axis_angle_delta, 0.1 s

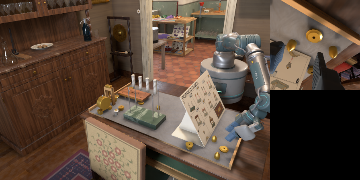R 726 224 103, 14 -48 -87, 97 24 2, 56. Base. Camera 1613 336 796, -71 -54 -45, -57 82 -6

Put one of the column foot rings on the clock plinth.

position: 0.9 0.6 -1.7; rotation: -0.34 -0.65 -0.68 5.8
base: 0.0 0.0 0.0
